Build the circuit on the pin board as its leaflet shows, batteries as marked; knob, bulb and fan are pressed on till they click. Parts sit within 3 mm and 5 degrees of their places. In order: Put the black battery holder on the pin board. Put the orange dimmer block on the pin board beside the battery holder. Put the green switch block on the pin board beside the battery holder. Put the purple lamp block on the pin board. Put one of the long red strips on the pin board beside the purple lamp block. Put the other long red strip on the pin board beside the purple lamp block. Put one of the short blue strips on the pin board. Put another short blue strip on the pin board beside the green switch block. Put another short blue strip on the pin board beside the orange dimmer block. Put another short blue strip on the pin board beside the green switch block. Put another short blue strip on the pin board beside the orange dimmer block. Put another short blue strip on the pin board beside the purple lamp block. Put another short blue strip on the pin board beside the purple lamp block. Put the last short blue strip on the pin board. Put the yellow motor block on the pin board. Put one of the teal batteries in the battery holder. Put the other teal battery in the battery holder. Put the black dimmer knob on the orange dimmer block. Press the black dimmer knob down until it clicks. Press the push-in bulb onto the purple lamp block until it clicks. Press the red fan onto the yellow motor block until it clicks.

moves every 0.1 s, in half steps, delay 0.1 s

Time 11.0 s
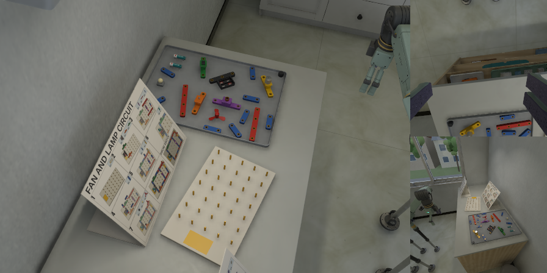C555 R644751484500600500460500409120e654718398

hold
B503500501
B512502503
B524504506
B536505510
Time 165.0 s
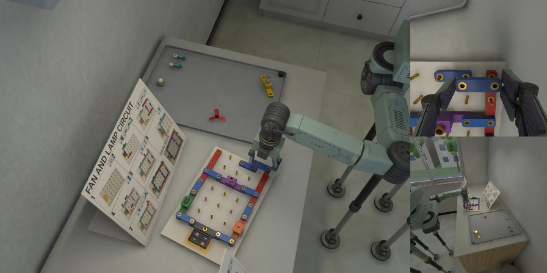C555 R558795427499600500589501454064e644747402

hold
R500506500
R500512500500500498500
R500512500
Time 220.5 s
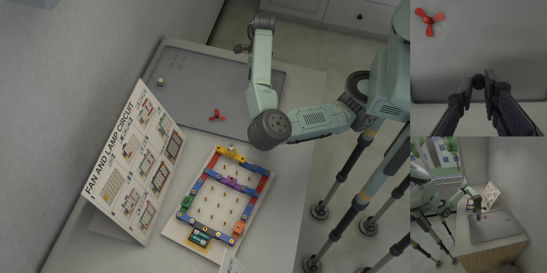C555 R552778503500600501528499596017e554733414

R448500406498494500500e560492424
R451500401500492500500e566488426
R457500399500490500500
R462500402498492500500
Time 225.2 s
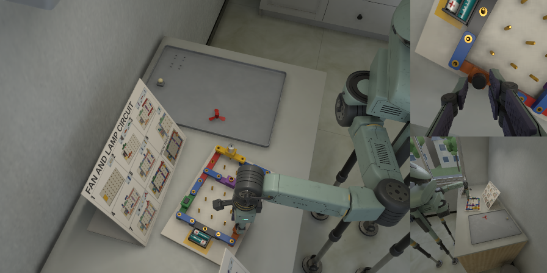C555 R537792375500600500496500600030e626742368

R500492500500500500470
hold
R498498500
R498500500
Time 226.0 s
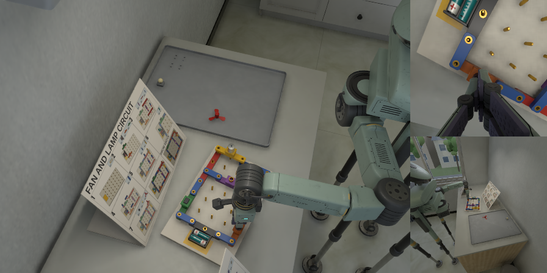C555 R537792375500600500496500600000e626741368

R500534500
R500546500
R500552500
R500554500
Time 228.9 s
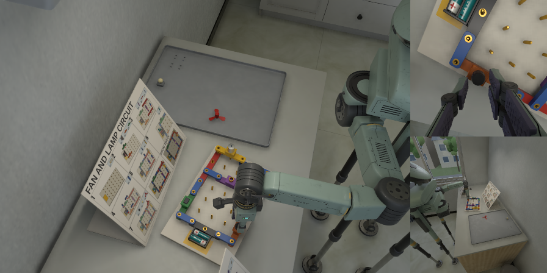C555 R537791375500600500496500600030e626741368

R500516500
R500522500
R500518498
hold
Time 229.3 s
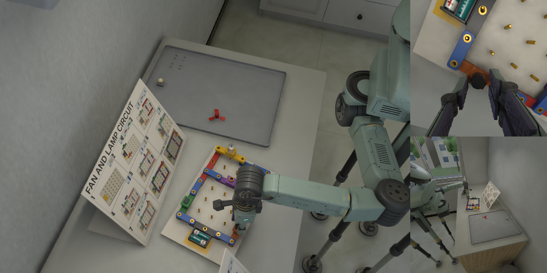C555 R537794375500600500496500600030e627742368

R500500500
R500500502500500500482
hold
R500500500
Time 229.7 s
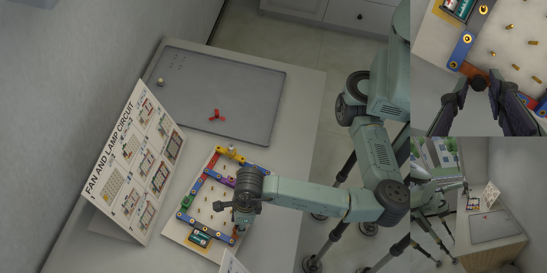C555 R537795375500600500496500600030e627743368

hold
hold
hold
hold
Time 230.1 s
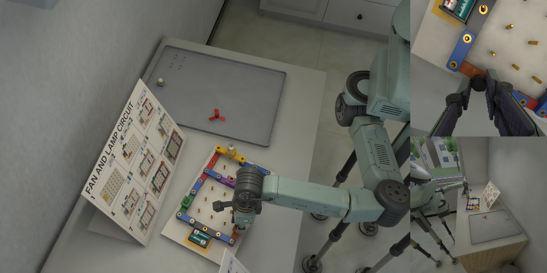C555 R537795375500600500496500600021e627743368

hold
hold
hold
R500496500
R500492500
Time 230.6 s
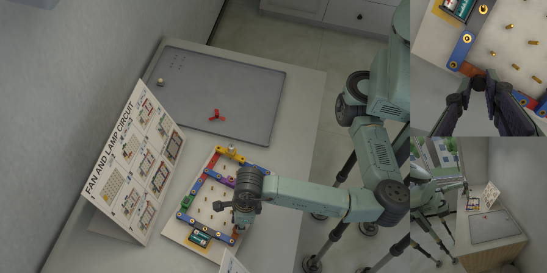C555 R537795375500600500496500600020e627743368

hold
hold
hold
R500504500
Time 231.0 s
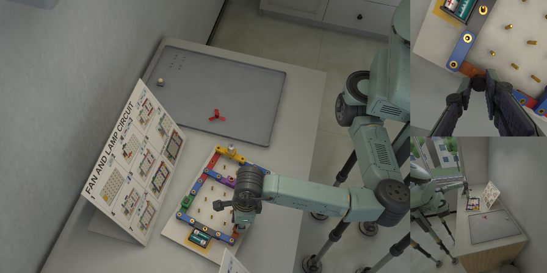C555 R537794375500600500496500600020e627742368

R500508500500500500510
hold
R500502500
hold
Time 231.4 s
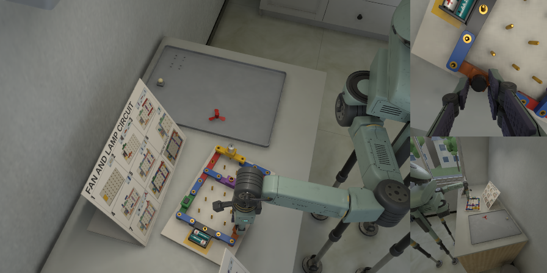C555 R537795375500600500496500600031e627743368

hold
R500492500
R500480500
R499456504
R496438516500502500500
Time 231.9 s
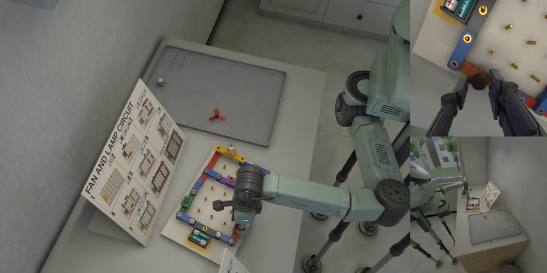C555 R537793375500600500496500600030e627742368

R485446547500510500500
R474464580500520500503
R468486598500526500500
R466496605502528500500
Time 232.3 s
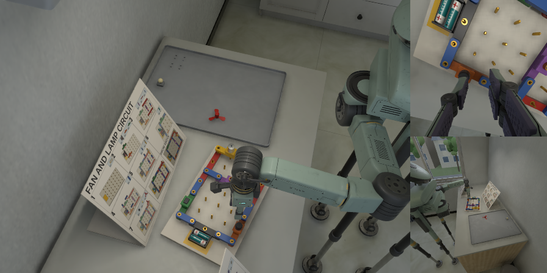C555 R534782384500600500503500600031e622736370

R464500604502528500500
R464500604500530500500
R462500606500530500500
R462500606500530500500
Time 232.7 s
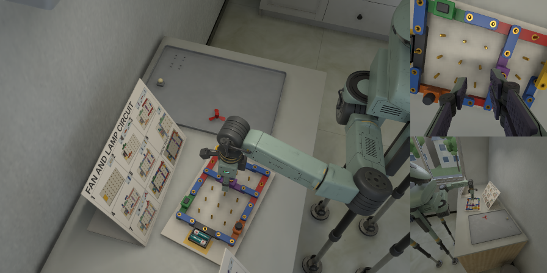C555 R526782407501600500525500597033e608734372

R460500607502530500500
R460500605502530500500
R459500601500528502500
R457500603500528502500
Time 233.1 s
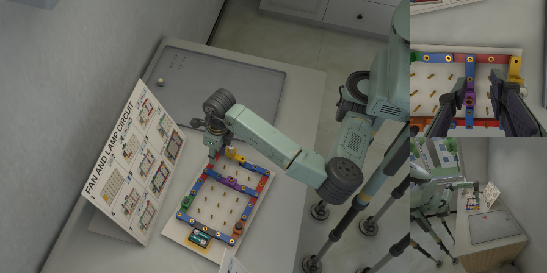C555 R518782430501600500546500589033e591733379

R455500604500530502500
R453500602500530500500
R453500602502530500500
R453500602502530501500
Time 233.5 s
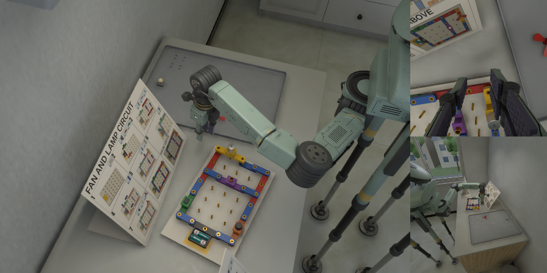C555 R508782452501600499564500577033e573732391

R452500598500528502500
R450500599500528502500
R450500599500530502500
R450500597500530502500
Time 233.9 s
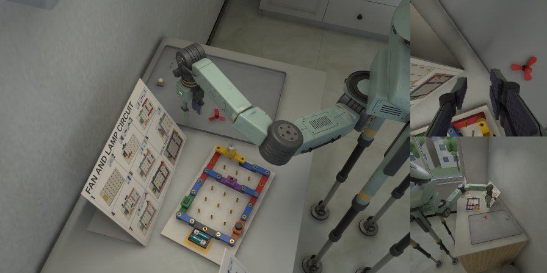C555 R498782474501600500579499561033e558733408

R448500597500530502500
R445502596500528502500
R443502594500528502500
R443500596502530501500
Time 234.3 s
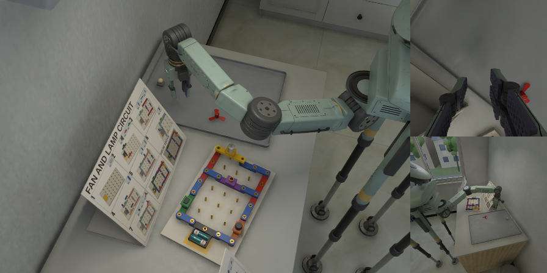C555 R486782495501600499591499542033e547734430

R444500592500530502500
R442504590500528502500
R448516581501522504500
R456528564501518504500
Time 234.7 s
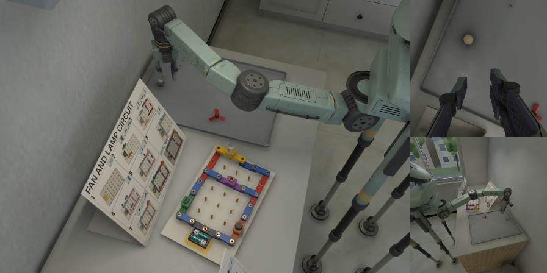C555 R474782516502600500598499521033e542737459

R466540547500514502500
R481560525
R489562507
R493538496
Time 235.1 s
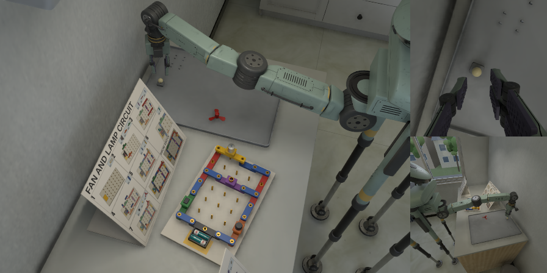C555 R468791527501600500599499511033e544742480

hold
hold
hold
R500500500
